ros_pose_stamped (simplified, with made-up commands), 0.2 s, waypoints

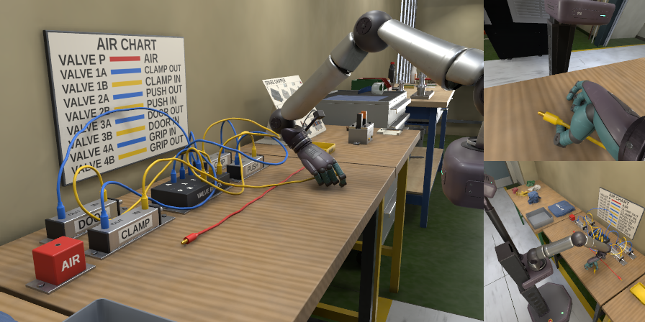R 441 -201 3, -31 -37 -87, -77 64 0, 34, tips 15 13 109, 15 81 110, 6 44 74, -10 40 66, -21 39 60. Base. Camera 126 967 366, 45 -86 -24, -89 -46 -2
pose: {position: {x: 0.4414, y: -0.2010, z: 0.0028}, orientation: {x: 0.409, y: -0.877, z: 0.107, w: 0.228}}
gripper: {position: 0.0339}
thumb: {thumb_x: 0.0150, thumb_y: 0.0132, thumb_z: 0.1091}
index: {index_x: 0.0155, index_y: 0.0805, index_z: 0.1103}
middle: {middle_x: 0.0063, middle_y: 0.0437, middle_z: 0.0743}
ring: {ring_x: -0.0100, ring_y: 0.0404, ring_z: 0.0661}
little: {little_x: -0.0212, little_y: 0.0392, little_z: 0.0596}
base: {forward: 0.0000, left: 0.0000, turn_left: 0.000}

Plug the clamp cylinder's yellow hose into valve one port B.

pose: {position: {x: 0.4473, y: -0.2064, z: 0.0032}, orientation: {x: 0.409, y: -0.877, z: 0.108, w: 0.227}}
gripper: {position: 0.0340}
thumb: {thumb_x: 0.0150, thumb_y: 0.0131, thumb_z: 0.1091}
index: {index_x: 0.0155, index_y: 0.0807, index_z: 0.1103}
middle: {middle_x: 0.0063, middle_y: 0.0437, middle_z: 0.0745}
ring: {ring_x: -0.0101, ring_y: 0.0398, ring_z: 0.0658}
little: {little_x: -0.0210, little_y: 0.0391, little_z: 0.0596}
base: {forward: -0.0001, left: -0.0001, turn_left: 0.000}
